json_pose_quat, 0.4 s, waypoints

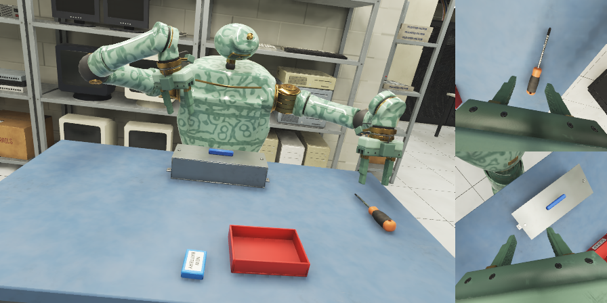R 436 -142 213, -13 26 -96, 39 90 19, 63. L 564 440 104, 20 2 -98, -10 100 0, 60. Base. Camera 1380 -23 463, -93 4 -36, 0 99 12
{"right": {"position": [0.436, -0.142, 0.213], "rotation": [0.087, -0.190, -0.971, -0.115], "gripper": 0.063}, "left": {"position": [0.564, 0.440, 0.104], "rotation": [0.103, -0.049, 0.993, 0.005], "gripper": 0.060}, "base": [0.000, 0.000, 0.000]}

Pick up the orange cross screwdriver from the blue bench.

{"right": {"position": [0.440, -0.132, 0.229], "rotation": [0.144, -0.304, -0.923, -0.188]}, "left": {"position": [0.579, 0.463, 0.098], "rotation": [0.129, -0.057, 0.990, 0.008]}}
